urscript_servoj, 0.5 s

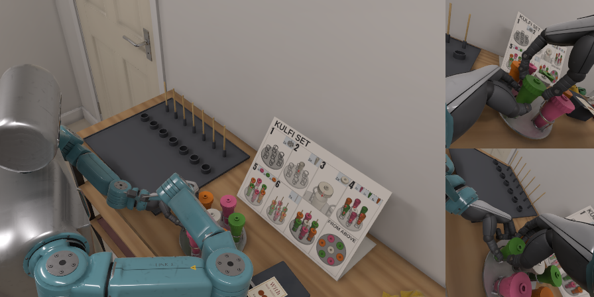R joints 87 29 -94 121 49 -64 56, 408 2 116, 0 0 -100, 71 70 -1, 41, tips 15 19 124, 22 74 125, 4 76 125. L joints 31 41 -76 121 144 42 -26, 409 6 67, 28 -90 -34, -96 -29 0, 16, tips 16 -26 124, 17 -68 126, 6 -44 63. Torso joints 339. Base. Camera 99 -749 1083, 37 65 -67, 87 -49 1
servoj([1.5161, 0.5005, -1.6421, 2.1131, 0.8574, -1.1147, 0.9810]) # right
rq_move(147) # right
set_thumb([0.015, 0.019, 0.124]) # right
set_index([0.022, 0.074, 0.125]) # right
set_middle([0.004, 0.076, 0.125]) # right
servoj([0.5383, 0.7181, -1.3201, 2.1115, 2.5173, 0.7324, -0.4483]) # left
rq_move(214) # left
set_thumb([0.016, -0.026, 0.124]) # left
set_index([0.017, -0.068, 0.126]) # left
set_middle([0.006, -0.044, 0.063]) # left
set_torso([0.339])
set_base([0.000, 0.000, 0.0000])

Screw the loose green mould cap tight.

servoj([1.4159, 0.2034, -1.5785, 2.0328, 0.7036, -1.8529, 1.8609]) # right
rq_move(182) # right
set_thumb([0.015, 0.020, 0.124]) # right
set_index([0.022, 0.073, 0.125]) # right
servoj([0.5367, 0.7185, -1.3195, 2.1101, 2.5153, 0.7334, -0.4473]) # left
rq_move(253) # left
set_thumb([0.017, -0.049, 0.117]) # left
set_index([0.019, -0.044, 0.118]) # left
set_base([0.000, 0.000, -0.0005])
